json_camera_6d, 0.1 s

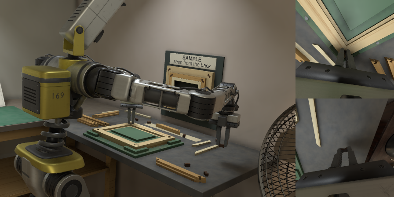R 294 174 1333, -5 98 19, 90 13 -42, 19. L -84 114 1700, -6 98 19, -100 -7 0, 7. Base. Camera 1339, 7 -98 -19
{"right": {"position": [0.294, 0.174, 1.333], "rotation": [0.439, -0.146, 0.887, 0.897, 0.131, -0.422], "gripper": 0.019}, "left": {"position": [-0.084, 0.114, 1.700], "rotation": [-0.016, 0.186, -0.982, -0.998, -0.066, 0.003], "gripper": 0.007}, "base": [0.000, 0.000, 0.000]}

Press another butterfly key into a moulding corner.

{"right": {"position": [0.234, 0.163, 1.338], "rotation": [0.365, -0.148, 0.919, 0.929, 0.128, -0.348], "gripper": 0.001}, "left": {"position": [-0.084, 0.104, 1.699], "rotation": [0.001, 0.185, -0.983, -0.998, -0.066, -0.014], "gripper": 0.009}, "base": [0.000, 0.000, 0.000]}
